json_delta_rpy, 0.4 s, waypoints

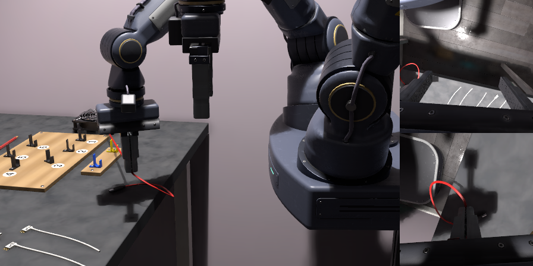R 448 92 70, 0 0 -100, 95 32 0, 1. L 295 305 254, 0 0 -100, 0 100 0, 110. Camera 254 1050 442, 6 -95 -31, -100 -6 -2

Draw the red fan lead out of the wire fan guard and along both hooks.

{"right": {"position": {"x": 22.8, "y": 9.6, "z": -24.1}, "rotation": {"roll": -0.4, "pitch": -0.1, "yaw": 0.0}}, "left": {"position": {"x": 0.4, "y": -0.2, "z": -0.4}}}
